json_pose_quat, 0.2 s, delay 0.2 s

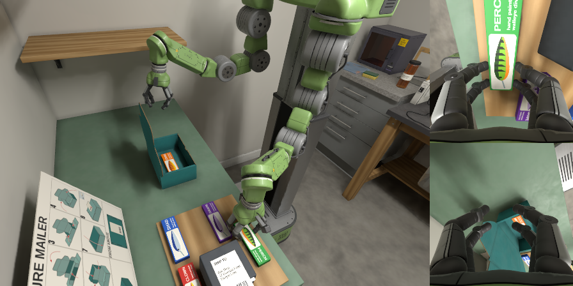R 522 -213 1026, 14 0 -99, -86 50 -12, 40, tips 18 -28 147, 18 28 147, -18 28 146, -18 -28 146. L 418 385 848, 0 0 -100, 100 0 0, 41, tips 19 29 146, 18 -28 146, -18 -28 146, -18 29 146. Base. Camera 715 693 1550, -37 -68 -64, -89 44 4
{"right": {"position": [0.522, -0.213, 1.026], "rotation": [0.059, -0.496, 0.865, -0.034], "gripper": 0.040, "thumb": [0.018, -0.028, 0.147], "index": [0.018, 0.028, 0.147], "middle": [-0.018, 0.028, 0.146], "ring": [-0.018, -0.028, 0.146]}, "left": {"position": [0.418, 0.385, 0.848], "rotation": [0.000, 0.707, 0.707, -0.001], "gripper": 0.041, "thumb": [0.019, 0.029, 0.146], "index": [0.018, -0.028, 0.146], "middle": [-0.018, -0.028, 0.146], "ring": [-0.018, 0.029, 0.146]}, "base": [0.000, 0.000, 0.000]}

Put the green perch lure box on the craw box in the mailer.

{"right": {"index": [0.018, 0.028, 0.146], "ring": [-0.018, -0.027, 0.146]}, "left": {"position": [0.419, 0.382, 0.911], "gripper": 0.026, "thumb": [0.019, 0.020, 0.144], "index": [0.018, -0.014, 0.142], "middle": [-0.018, -0.015, 0.142], "ring": [-0.018, 0.014, 0.142]}}
